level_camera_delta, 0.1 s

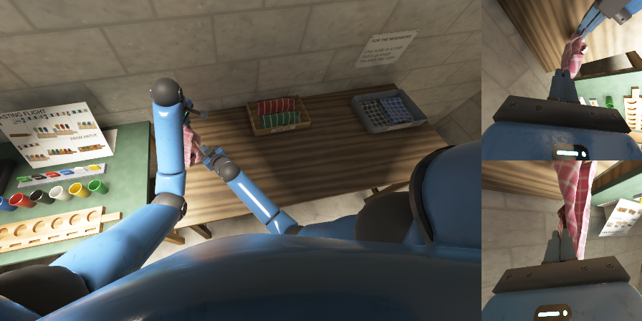R -163 719 451, -56 42 71, -73 16 -67, 6. L -207 556 470, -7 93 35, -43 29 -85, 3. Base. Camera 932, 0 88 48, 100 0 0

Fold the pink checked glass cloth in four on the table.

R520484500505497488498 L507500497501508505501 B500500500
